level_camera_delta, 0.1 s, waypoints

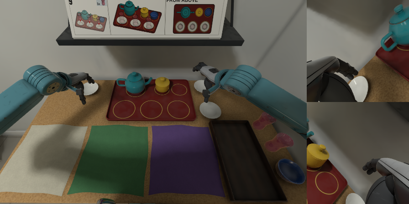R 204 418 420, -5 97 25, -16 -26 95, 96, tips 15 -31 112, 21 124 112, 4 125 113. L -300 452 415, 0 99 11, -5 11 -99, 96, tips 15 11 123, 21 -104 125, 4 -105 126. Base. Head 0 52. Camera 531, 0 79 61, 100 0 0

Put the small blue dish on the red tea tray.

R500500500501499500500t500500500i500501499m500500500 L472509537498498500500t500501500i500499500m500499500 B500500500 E502498
